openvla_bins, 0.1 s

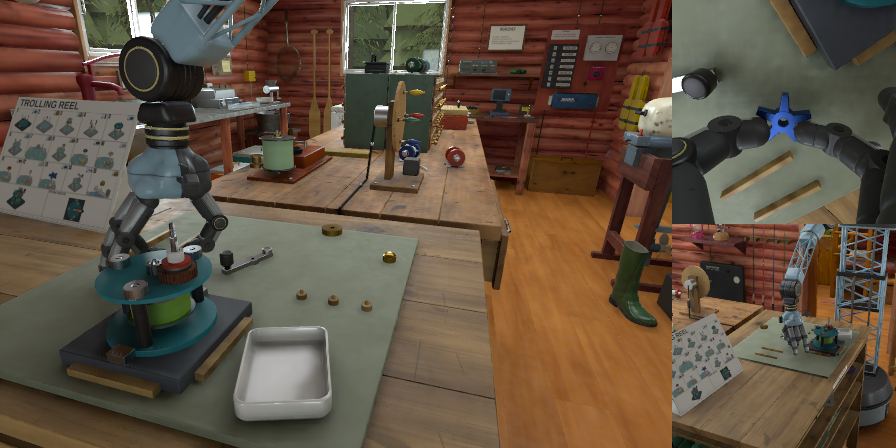R -256 52 641, -6 95 32, -82 13 -55, 20, tips 0 -24 158, 30 94 176, 0 19 161, -30 95 176. Camera 1223, 1 -93 -35

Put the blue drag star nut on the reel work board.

128 132 129 128 128 128 9 128 126 129 128 128 128 128 130 130 128 128 128
